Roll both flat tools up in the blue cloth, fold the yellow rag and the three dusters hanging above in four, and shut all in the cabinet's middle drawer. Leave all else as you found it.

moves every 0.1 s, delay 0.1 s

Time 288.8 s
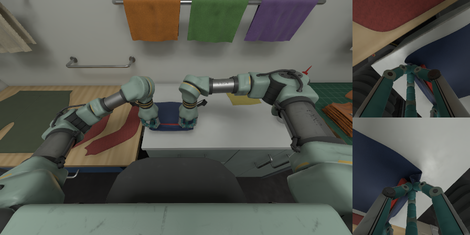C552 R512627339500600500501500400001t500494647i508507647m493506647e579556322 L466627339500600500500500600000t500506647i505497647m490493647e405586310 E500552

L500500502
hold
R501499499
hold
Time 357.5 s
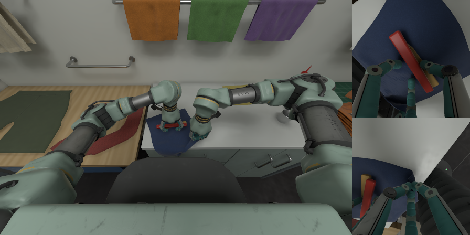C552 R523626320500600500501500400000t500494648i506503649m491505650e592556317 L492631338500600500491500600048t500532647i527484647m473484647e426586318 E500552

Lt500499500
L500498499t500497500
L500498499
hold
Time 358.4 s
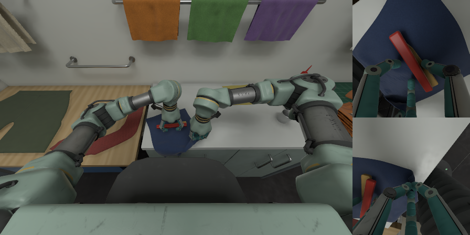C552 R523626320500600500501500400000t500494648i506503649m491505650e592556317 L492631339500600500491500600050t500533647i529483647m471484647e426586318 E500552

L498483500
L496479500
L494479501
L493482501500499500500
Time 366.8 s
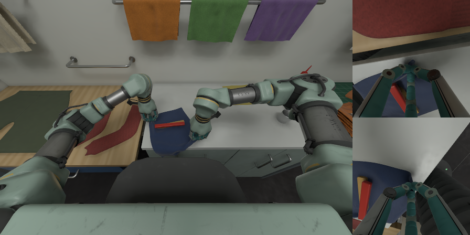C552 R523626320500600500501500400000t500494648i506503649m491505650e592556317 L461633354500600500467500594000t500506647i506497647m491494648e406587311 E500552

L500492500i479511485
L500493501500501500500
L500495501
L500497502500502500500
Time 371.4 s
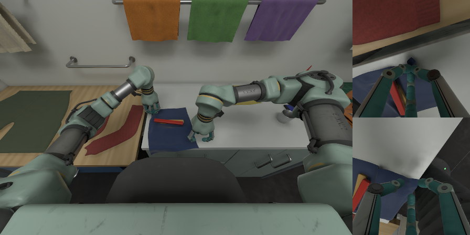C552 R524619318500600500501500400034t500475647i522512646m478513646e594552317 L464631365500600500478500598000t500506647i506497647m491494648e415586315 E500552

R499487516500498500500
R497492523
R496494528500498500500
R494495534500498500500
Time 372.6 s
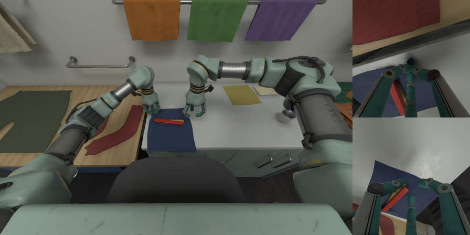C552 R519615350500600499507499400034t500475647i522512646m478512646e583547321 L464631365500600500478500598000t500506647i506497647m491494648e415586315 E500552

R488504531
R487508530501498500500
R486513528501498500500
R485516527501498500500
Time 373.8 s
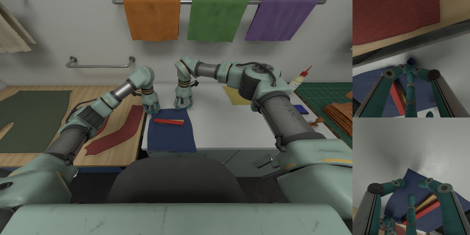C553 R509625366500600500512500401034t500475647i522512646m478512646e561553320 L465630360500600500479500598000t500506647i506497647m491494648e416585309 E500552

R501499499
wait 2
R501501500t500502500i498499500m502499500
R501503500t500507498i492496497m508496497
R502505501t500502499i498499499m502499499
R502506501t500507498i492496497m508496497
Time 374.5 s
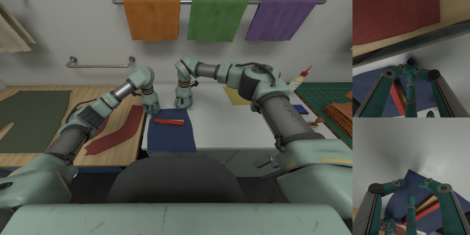C553 R509626367500600500512500401029t500477646i519511646m481511646e561554320 L465630360500600500479500598000t500506647i506497647m491494648e416585309 E500552

R502507502t500498501i503502502m497501502
R502508501
R502508501
R501508500i502501501
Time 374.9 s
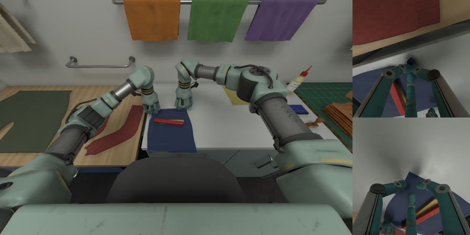C553 R509629368500600500512500401028t500478646i519511646m481511646e560556320 L465630360500600500479500598000t500506647i506497647m491494648e416585309 E500552

R501508499
R500508499
R501507498
R500505499
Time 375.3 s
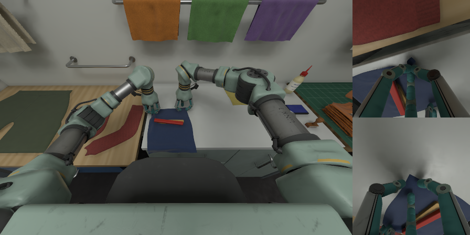C553 R509632368500600500512500401030t500477646i520512647m480511646e560558320 L465630360500600500479500598000t500506647i506497647m491494648e416585309 E500552

hold
R500501499
hold
Rm500501500
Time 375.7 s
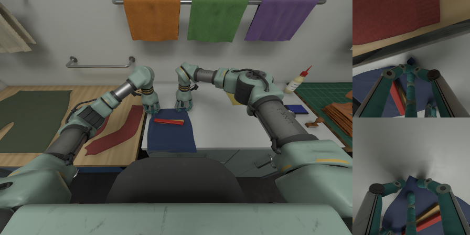C552 R508633374500600500513500401030t500477646i519512646m480511646e559559326 L464631365500600501478500598000t500506647i506497647m491494648e416586315 E500552

hold
Ri501500500
Rt500504500i496497500m504498500
hold
Rt500504500
Rt500504500i497498500m504498500
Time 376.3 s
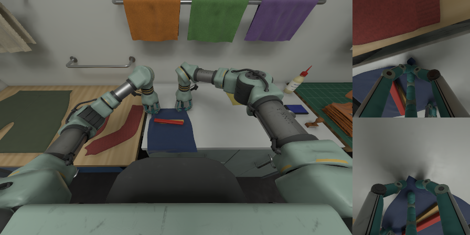C552 R508634374500600500513500401022t500481646i516509646m483510646e558559326 L464631365500600500478500598000t500506647i506497647m491494648e416586315 E500552

Rt500504500i497498500m504498500
Rt500504500i497498500m504498500
Rt500504500i496498500m504498500
R502501499t500504500i496498500m505498500
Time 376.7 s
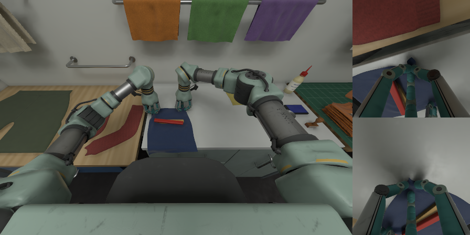C552 R508633374500600500513500401015t500486646i513507646m485508647e558559326 L464631365500600501478500598000t500506647i506497647m491494648e416586315 E500552

Rt500504500i496498500m501500500
Rt500505500i496498500
Rt500505500i495498500
Rt500505500i495498500
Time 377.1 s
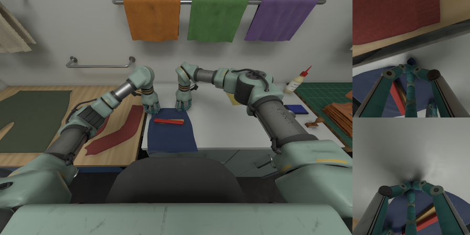C552 R508633374500600500513500401010t500491647i510505647m485508647e559559326 L464631366500600501478500598000t500506647i506497647m491494648e416586315 E500552

Rt500506500i495497500
Rt500506499i499499499
Rt500505497i494496497m505497498
Rt500508495i489493494m510494496
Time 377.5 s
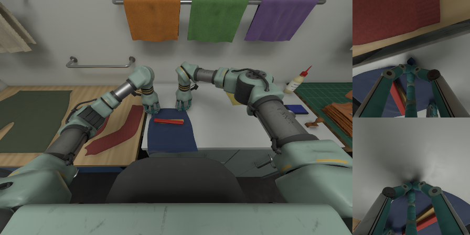C552 R508633374500600500513500401007t500493648i509507648m486508647e559559326 L464631366500600501478500598000t500506647i506497647m491494648e416586315 E500552

Rt500510495i487490493m511494495
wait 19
R501501498t500514492i482488488m509495494
R501500498t500518489i477485484m514492490 L500500500
R501497499 L500500502
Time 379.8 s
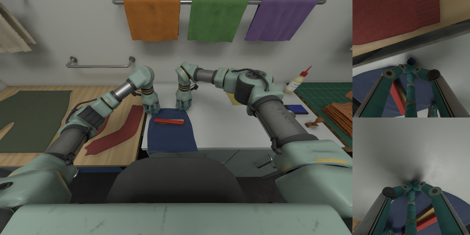C552 R508633374500600500513500401000t500494647i508507648m494503643e559559326 L464631366500600501478500598000t500506647i506497647m491494648e416586315 E500552

R501495499 L501500504500501500500
R501495500501500500500 L501499505501502500500
R501495501502501501500 L501499505502502500500
R502496502503501501500 L500499506503501501500
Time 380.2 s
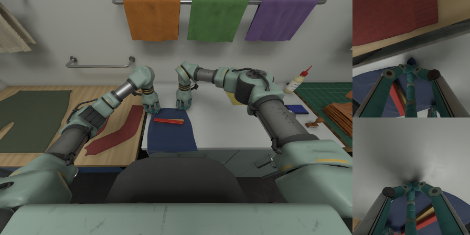C553 R509632368500600500512500401000t500494647i508507648m494502642e560557320 L465631361500600501480499598000t500506647i506497647m491494648e418586310 E500552

R502497502503502501500 L500499506503501501500
R502498503503502500500m513494492 L501498507503501500500
R501499503504502500500 L501498507502502500500
R502499504504502500500 L502498507502502500500
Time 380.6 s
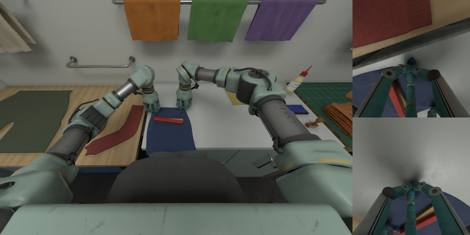C552 R509632375500600504511504401000t500494647i508507648m494502642e560558326 L464632369500600504481496598000t500506647i506497647m491494648e418587315 E500552

R502499504504502500500 L501499507502502500500
R502498505504502500500 L502498507503502500500
R502499506i477484483 L502499507503502500500
R502499506503501500500 L502498508
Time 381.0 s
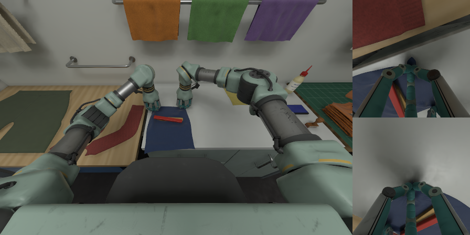C553 R510631372500600508508508401000t500494647i508507648m494502643e561557320 L465631367500600506484494598000t500506647i506497647m491494648e420586310 E500552

R502499507504501501500 L502499508503501500500
R502498507504502501500 L502498508503501500500
R503498508504502501500 L502498508503502500500
R503498508504502500500 L502498508
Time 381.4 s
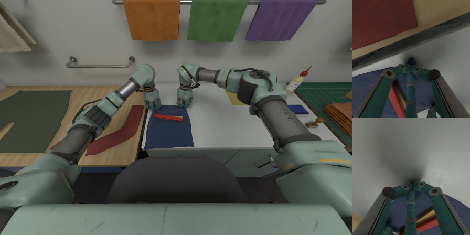C553 R511631374499599512507512401000t500494647i508507648m494502643e562558320 L466631370500600509485491598000t500506647i506497647m491494648e422587311 E500552

R503499509504502500500 L502499509502502501500
R503499510504502500500 L502499509503502501500
R503499510504502500500 L503499509
R503498510 L503498509503501500500
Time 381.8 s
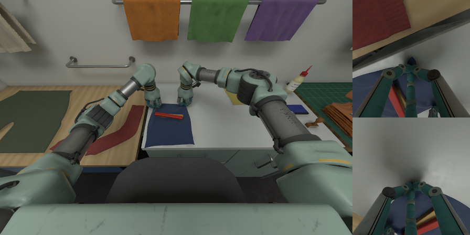C553 R512631378500599516505516401000t500494647i508507648m494502643e561558320 L466631373500599511487489599000t500506647i506497647m491494648e424586311 E500552

R503498510503501500500 L503498509502501500500
R503498510503501500500 L502498508502501500500
R502499508503501500500 L502498507502501500500
R502499506503501500500 L502498505502501500500
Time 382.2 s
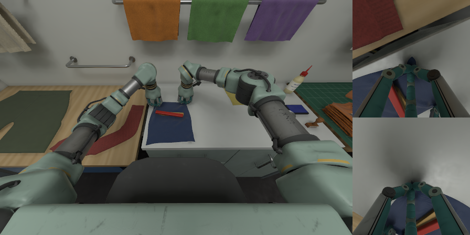C553 R513631382500598519503519402000t500494647i508507648m494502643e560558320 L467631376500599513488487598000t500506647i506497647m491494648e427586312 E500552

R501499504
hold
hold
L500499499
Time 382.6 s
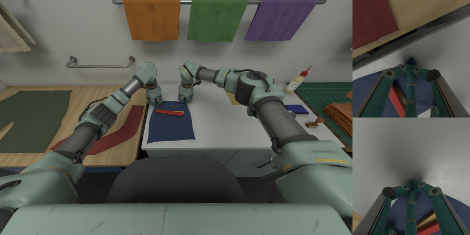C553 R513631384500598521503521402000t500494647i508507648m494502643e560559320 L468631378500599514489486598000t500506647i506497647m491494648e427586312 E500552

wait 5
L501498498
hold
hold
hold
L500498498t500482489m523514484
Lt500490493i487507490m516510489
Lt500505498i502498497m501501496
Lt500513500i512492500m490495499
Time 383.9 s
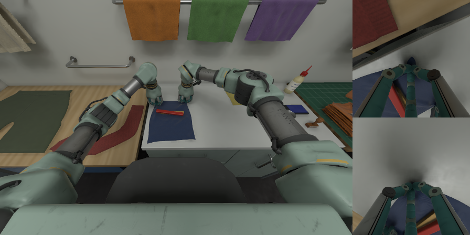C553 R513631384500598521503521402000t500494647i508507648m494502643e560559320 L468631378500599514489486598000t500507647i507498646m491494647e427586312 E500552

Lt500516500i514490501m488493500
Lt500513500i512492502
Lt500506500i505497501m495497500
Lt500501500
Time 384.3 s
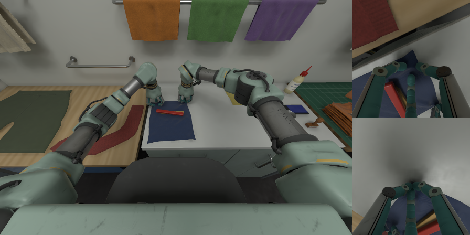C553 R513631384500598521503521402000t500494647i508507648m494502643e560559320 L468631378500599514489486598030t500523646i520489646m480488647e427586312 E500552

hold
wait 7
L500495499500501500500
L500491500
L499488501500502500500
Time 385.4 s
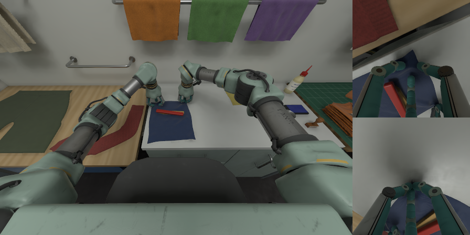C553 R513631384500598521503521402000t500494647i508507648m494502643e560559320 L468630378500599514490486598031t500523646i520488647m480488646e427585312 E500552

L499486502
L498486502500502500500
L498485502
L498487501
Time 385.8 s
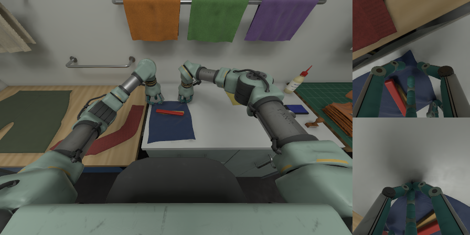C553 R513631384500598521503521402000t500494647i508507648m494502643e560559320 L467626379500599514492486599031t500523646i520488647m480488646e427583313 E500552

L499488501500501501500
hold
hold
hold
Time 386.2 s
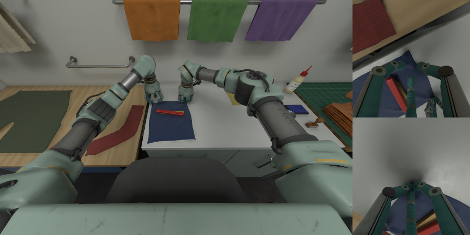C553 R513631384500598521503521402000t500494647i508507648m494502643e560559320 L467624380500599514492486599031t500523646i520488647m480488646e427581314 E500552

hold
L498499498499501500500
L496500498498501500500
L495503498496501500500
L494505498494501500500
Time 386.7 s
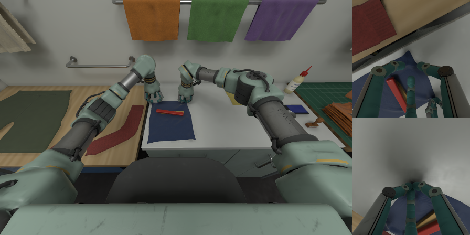C553 R513631384500598521503521402000t500494647i508507648m494502643e560559320 L466624380500599512493488599031t500523646i520488647m480488646e428581314 E500552

L495507498493502500500
L495507498493502500500
L496508499494502500500
L497509499494501500500
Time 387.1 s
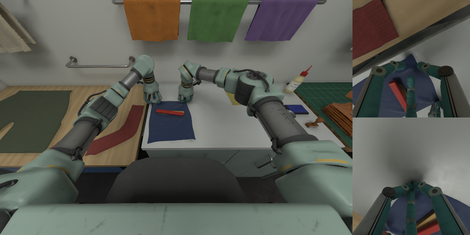C553 R513631384500598521503521402000t500494647i508507648m494502643e560559320 L464627379500600504495496600031t500523646i520488647m480488646e430579315 E500552

L498510499
L499511498
L500510498
L500509498
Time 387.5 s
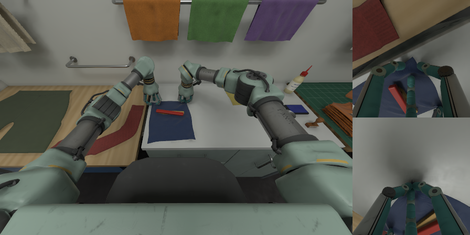C553 R513631384500598521503521402000t500494647i508507648m494502643e560559320 L463631379500600500496500600031t500523646i520488647m480488646e433580315 E500552

hold
hold
hold
Lt500496500i497502500m503502500
Li496502500
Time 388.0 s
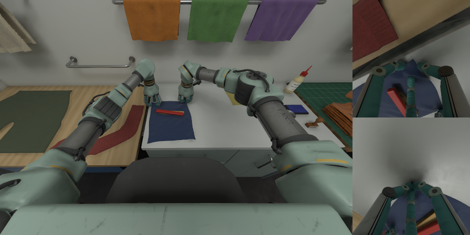C553 R513631384500598521503521402000t500494647i508507648m494502643e560559320 L463633380500600500496500600030t500523646i520488646m480488646e433580315 E500552

Lt500495500i496502500m503502500
Lt500495500i496502500m503502500
Lt500496500i496502500m503502500
Lt500495500i496502500m504502500
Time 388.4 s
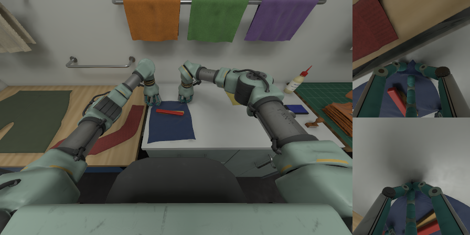C552 R512632389500598521503521402000t500494647i508507648m494502643e559560326 L463633385500600500496500600020t500516646i516491647m483490646e432581321 E500552

Lt500495500i496502500
Lt500495500i496503500m504502500
Lt500495500i496503500m504502500
Lt500495500i496503500m504502500
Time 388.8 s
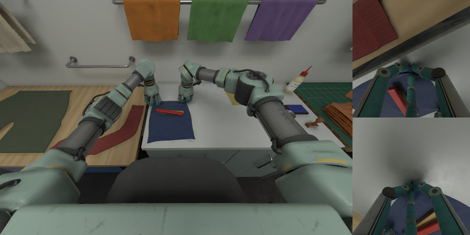C552 R512632389500598521503521402000t500494647i508507648m494502643e559560326 L463633385500600500496500600011t500510646i512493647m486492646e432581321 E500552

Lt500495500i495503500m504502500
Lt500495500i495503500m505502500
Lt500494499i494504499m506503499
Lt500497499i497502499m503501499
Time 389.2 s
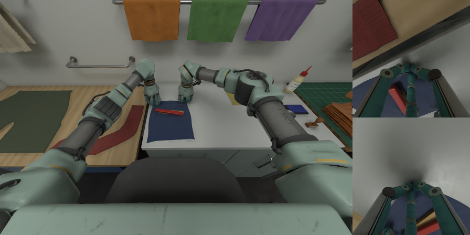C552 R512632389500598521503521402000t500494647i508507648m494502643e559560326 L463633385500600501496499600006t500507648i509494648m487493648e432581321 E500552

Lt500493496i492505495m508504496
Lt500489494i487508492m512507493
Lt500489494i486509492m514507493
L499501497m513507493
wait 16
R501496498499500500500 L499499497t500485492i482512488m518510489
R502494497 L498497497t500481489i477514484m523512485
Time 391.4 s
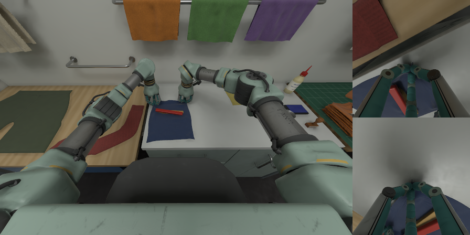C552 R512632389500598521503521402000t500494647i508507648m494502643e559560326 L463633385500600501496499600004t500506647i508494648m488494647e432581321 E500552

R502490496498500500500 L498494496i476515483
R503488495497500500500 L498491496m523512485
R503487494496501500500 L498488495500500500500
R504487493496500500500 L498487494
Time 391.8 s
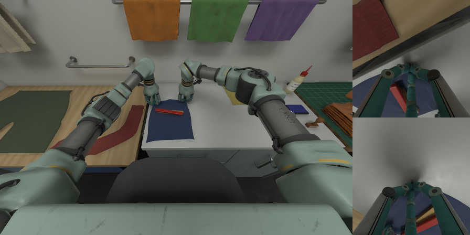C553 R513629383500598518503518402000t500494647i508507648m494502643e560557320 L464631379500600500496500600003t500506647i508494648m488494647e432580315 E500552

R504488492496500500500 L497487493
R504489491497500500500 L498488493
R504490491497500500500 L497489493
R504490490497500500500 L498489492
